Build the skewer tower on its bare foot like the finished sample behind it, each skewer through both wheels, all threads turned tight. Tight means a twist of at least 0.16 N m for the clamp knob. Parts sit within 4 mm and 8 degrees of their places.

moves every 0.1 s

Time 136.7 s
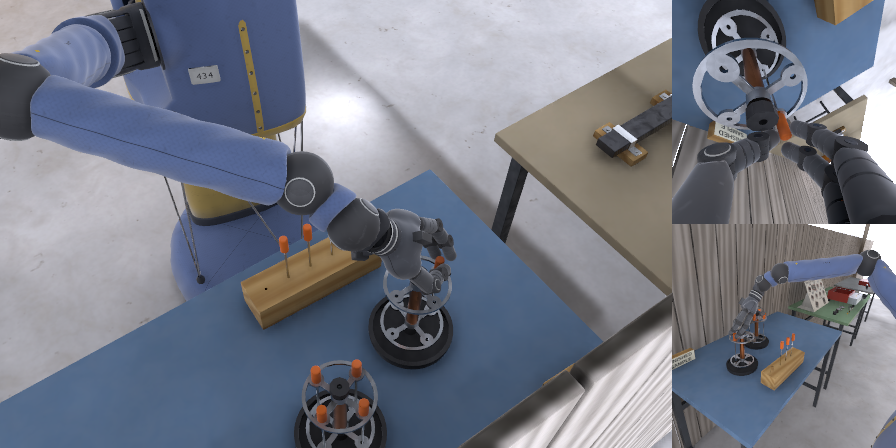C553 R542749415559576527498468595007t500483677i515517679m485508676e383667435

Rt500496500i500504500m500505500
Rm500508501
Ri500501500m500508502
Ri500500499m500507501
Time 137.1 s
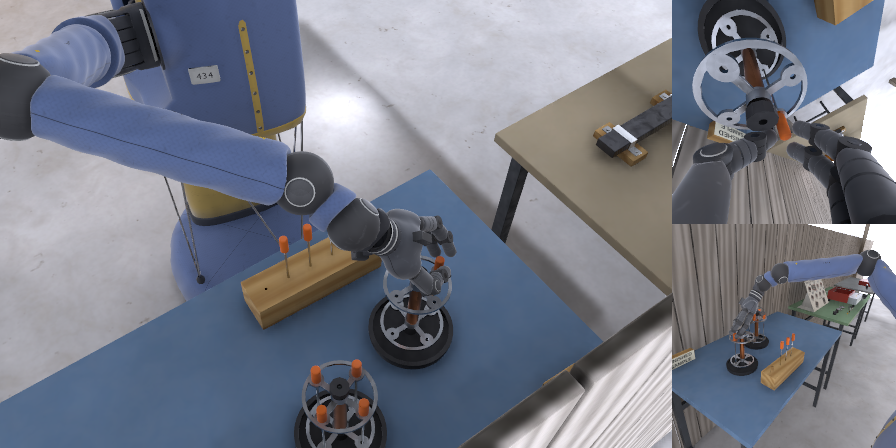C553 R542749415559576527498468595016t500479677i515520679m485516677e383667435

Ri500499499m500504501
R500497502t500498499i500501499m500504500
R497488503t500498500
R493479504500501500500
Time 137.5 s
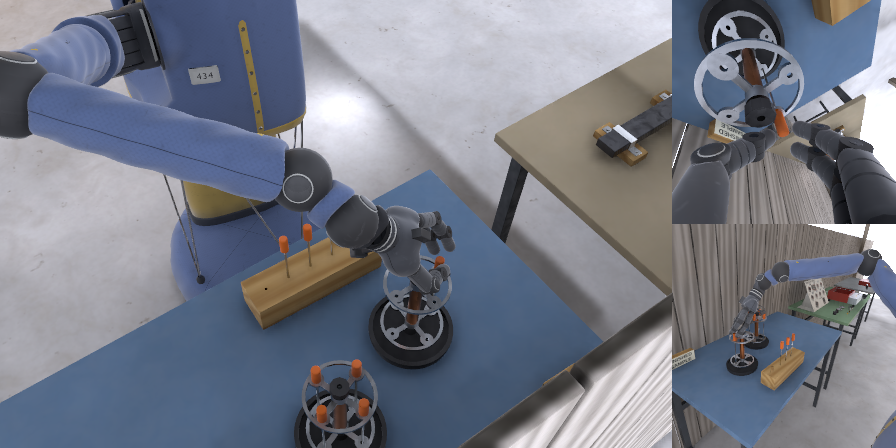C553 R541746415559576527498468595020t500478677i515520678m485520678e382667435

R483477507500504500500
R472482509499508500500
R460489511499512500500
R452495512500515501500i500501500m500501500e445492508
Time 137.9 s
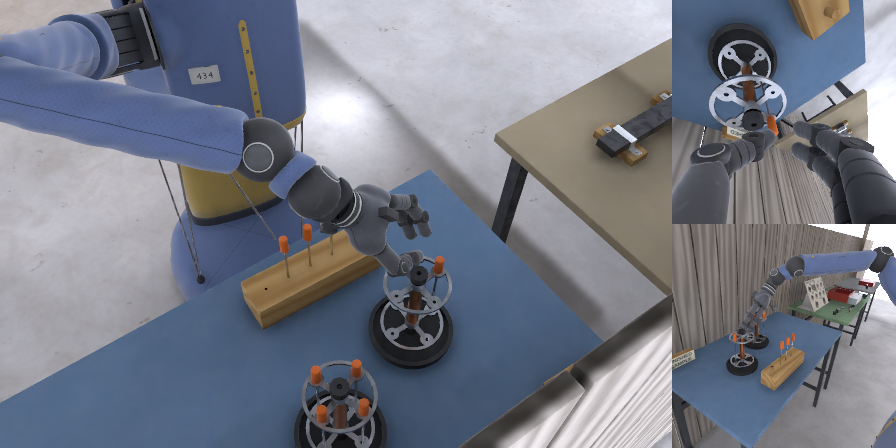C553 R527740419562576517511469594021t500477677i515521678m485521678e367662437

R448499513500517501500e443492511
R449499514499517501500e445494512
R449499514499517501500e448496513
R449499513500517501500e450496516
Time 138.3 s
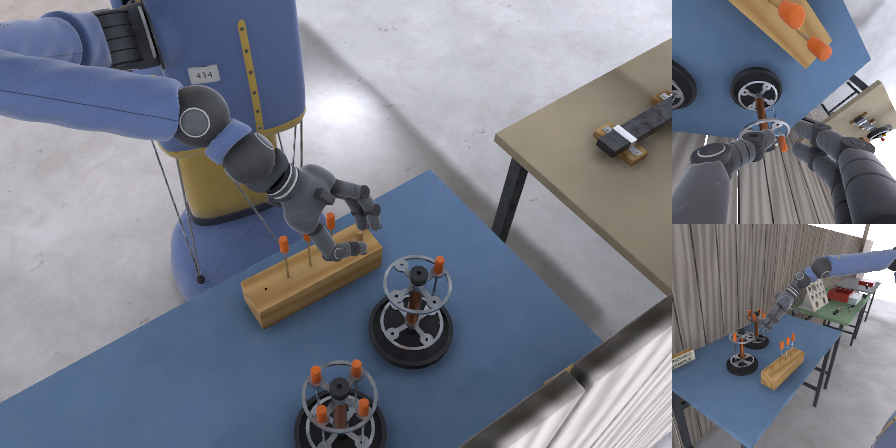C553 R505740424564576500536470589022t500477677i515521678m485521678e343659443

R449499513500516501500e452497518
R449499513500516501500e454498520
R449499513499517502500e456498521
R452499513499517502500e461498520
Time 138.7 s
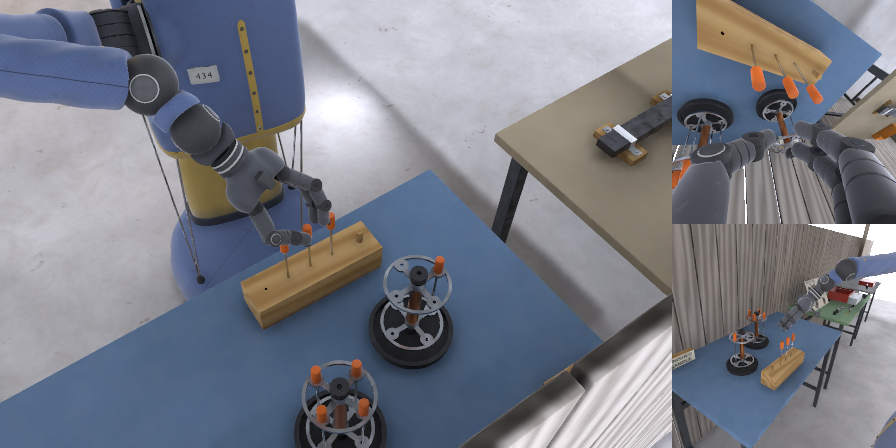C553 R482740428562577483557471577022t500477677i515522678m485521678e323658453

R461502511500514501500e469499517
R472507508500510501500
R487513504500506502500
R498515501
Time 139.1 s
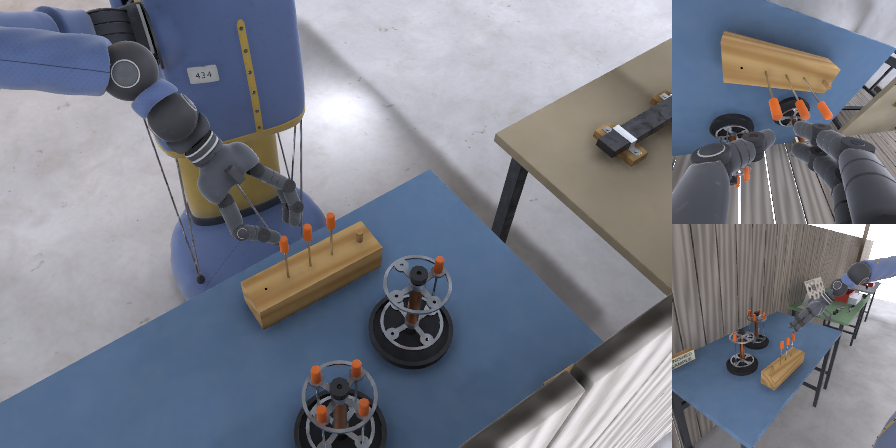C553 R472744431559577475567471569022t500477677i515522678m485521678e314658457

R503510500
hold
R500498502
hold
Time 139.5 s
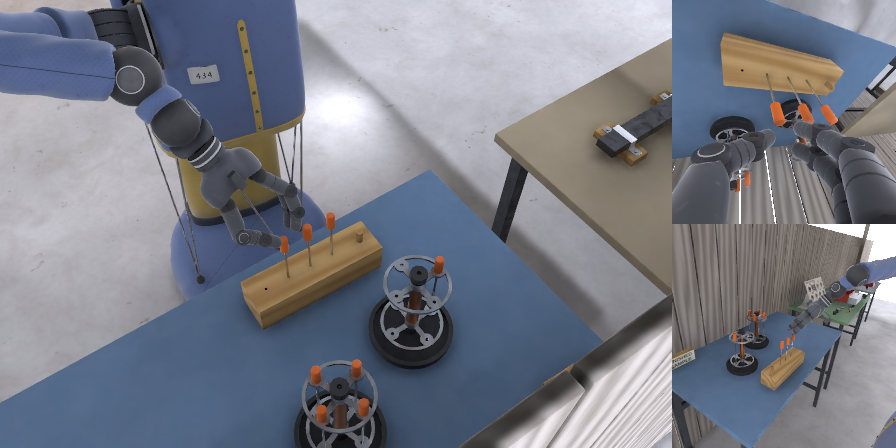C553 R472746430558577475567472569022t500477677i515522678m485521678e315658456

R501500502
R501506501
R500511500
R500513500e498508494
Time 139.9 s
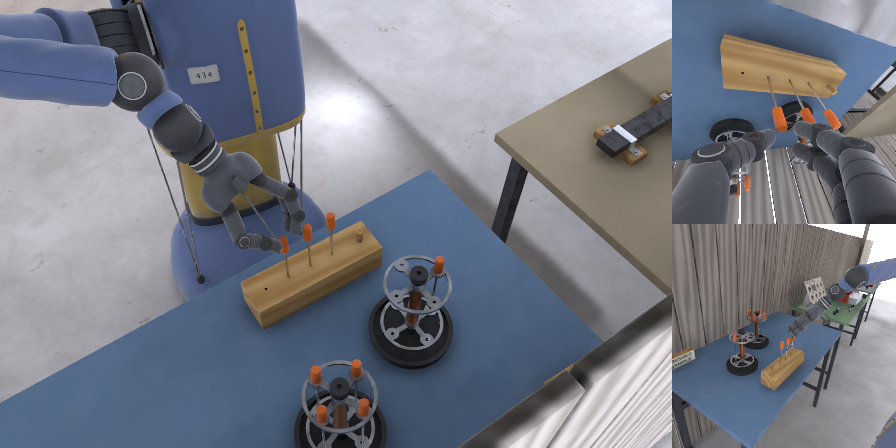C553 R472749430558578476567472569022t500477677i515522678m485521678e315659455

R500512501e498507495
R500507502e498505497
Re497504499
R501499501
Rt500505499i500496500m500497500
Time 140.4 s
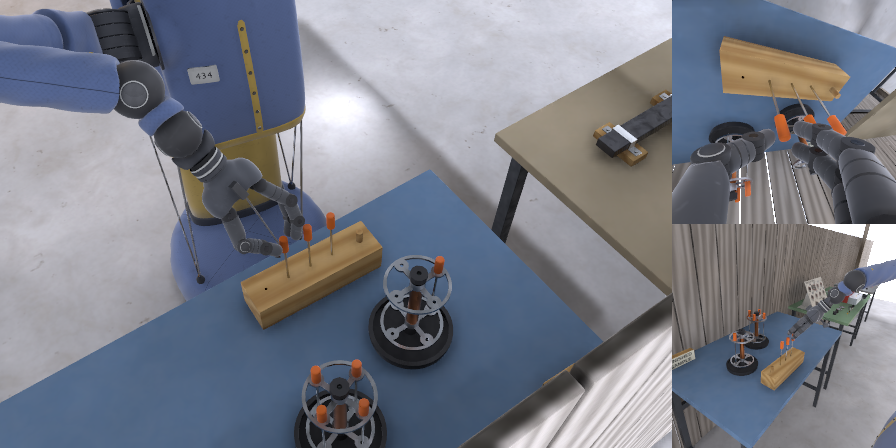C553 R472752430558577476567472569022t500477677i515522678m485521678e315661454

Rt500506499m500496500
Rt500505500i500496500
Rt500504500i500495500m500496500
Rt500504500m500496500
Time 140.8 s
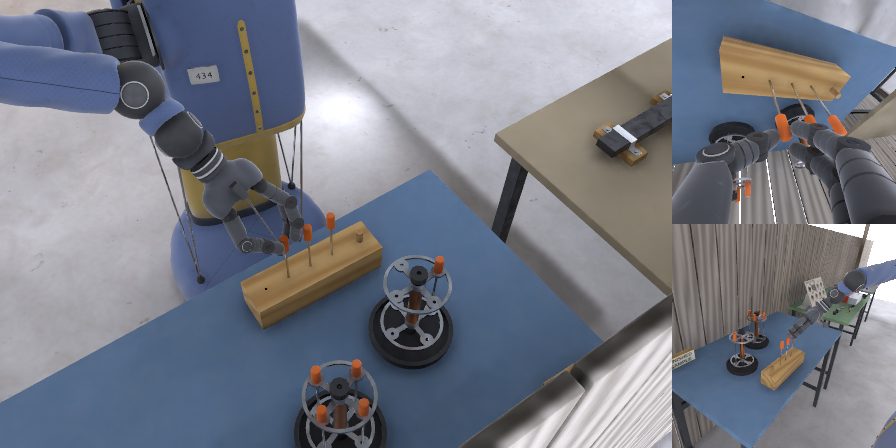C553 R472753430558577476567472569012t500483676i515517678m485517678e316661454

Rt500505500i500495500m500496500
Rt500499500i500501500m500496500
Rt500499500m500496501
Ri500500499m500496500
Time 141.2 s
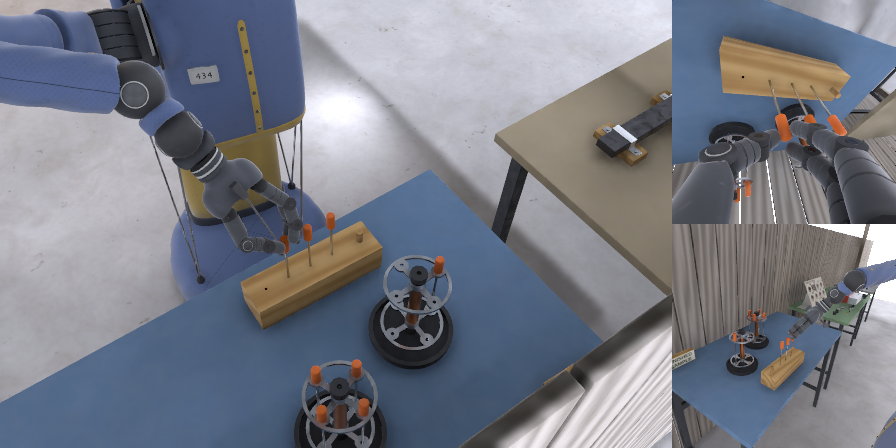C553 R472752430558577476567472569009t500483677i515517678m485513678e316661454

Rm500495500
Rt500502499m500499499
Rt500505498i500497499m500498499
Rt500507497i500494498m500497498
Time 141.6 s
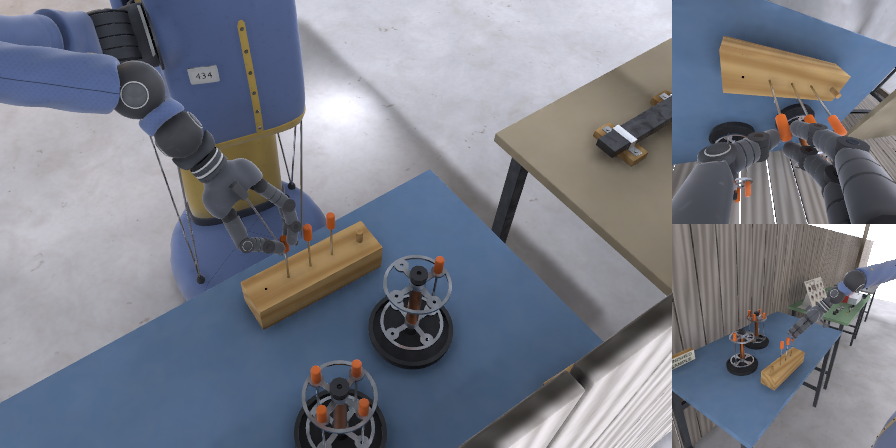C553 R472753430558577476567472569006t500484676i515517678m485510677e316661454

Rt500507497i500493498m500496498
R501496501
R500486501
R500475501e493494508
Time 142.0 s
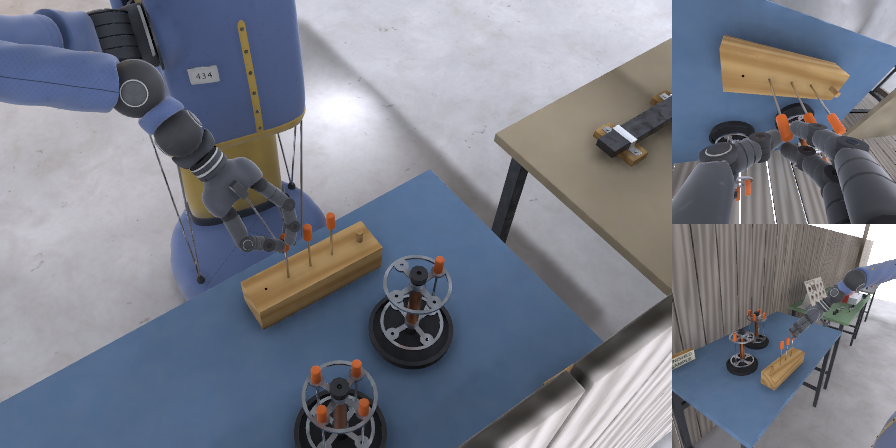C553 R472750430558577476567471569003t500486676i515517678m485506676e315660455

R500467502e493491511
R501465502500500500500t500505498e494490512
R501467501e494492511
R501472501e495494509
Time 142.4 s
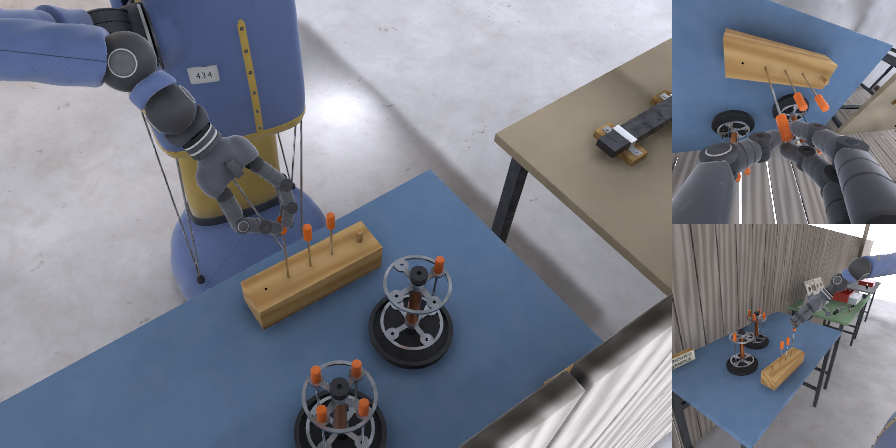C553 R472737430559577476567471569003t500486676i515516678m485506676e313655460

R501484501e496498504
R501493501e497501500
Re497502499
hold
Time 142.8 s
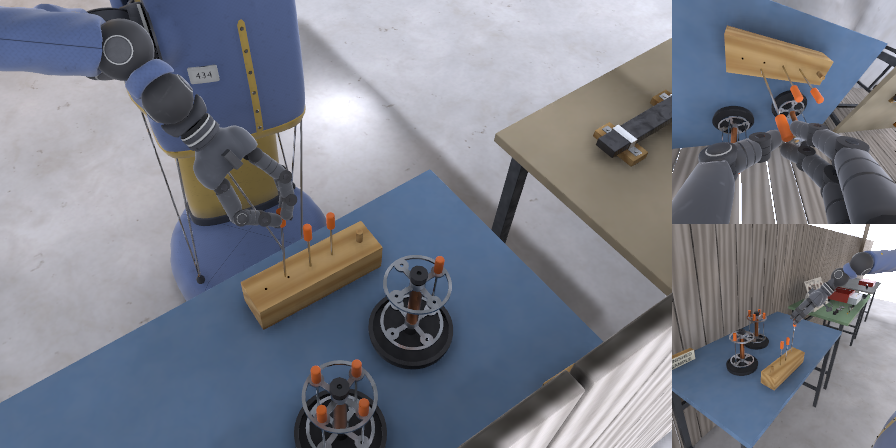C553 R472733430558577476567471569002t500486676i515517678m485506676e313654461

R501498501
R504491494t500503499
R507482486500501500500i500494498m500501501
R510473477500502500500t500502500e508494500
